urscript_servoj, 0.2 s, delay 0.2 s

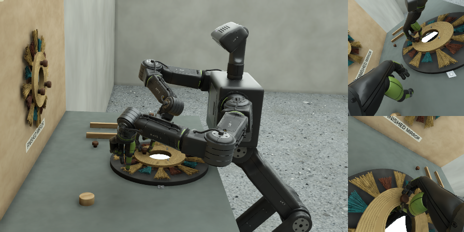R joints 100 -1 -102 113 70 -104 139, 366 48 902, 1 1 -100, 90 -44 1, 20, tips 13 30 123, 24 65 125, 5 65 125, -10 43 55, -22 42 51. L joints 82 72 -76 103 115 -70 -47, 431 277 943, 0 0 -100, -26 96 0, 34, tips 15 -22 125, 24 -71 125, 6 -71 125, -10 -40 66, -21 -39 60. Torso joints 363. Base. Camera 382 1677 1580, -7 -95 -31, -100 6 6
servoj([1.7387, -0.0223, -1.7740, 1.9701, 1.2166, -1.8077, 2.4276]) # right
rq_move(201) # right
set_thumb([0.013, 0.030, 0.123]) # right
set_index([0.024, 0.065, 0.125]) # right
set_middle([0.005, 0.065, 0.125]) # right
set_ring([-0.010, 0.043, 0.055]) # right
set_little([-0.022, 0.042, 0.051]) # right
servoj([1.4244, 1.2507, -1.3322, 1.8016, 2.0088, -1.2156, -0.8172]) # left
rq_move(165) # left
set_thumb([0.015, -0.022, 0.125]) # left
set_index([0.024, -0.071, 0.125]) # left
set_middle([0.006, -0.071, 0.125]) # left
set_ring([-0.010, -0.040, 0.066]) # left
set_little([-0.021, -0.039, 0.060]) # left
set_torso([0.363])
set_base([0.000, 0.000, 0.0000])

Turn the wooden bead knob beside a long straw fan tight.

servoj([1.7858, 0.1928, -1.8359, 2.1698, 0.9778, -1.4190, 1.8778]) # right
rq_move(179) # right
set_thumb([0.013, 0.026, 0.123]) # right
set_index([0.024, 0.068, 0.125]) # right
set_middle([0.005, 0.069, 0.125]) # right
set_ring([-0.010, 0.044, 0.055]) # right
set_little([-0.021, 0.042, 0.051]) # right
servoj([1.4245, 1.2500, -1.3326, 1.8030, 2.0072, -1.2144, -0.8150]) # left
set_base([0.000, 0.000, 0.0001])
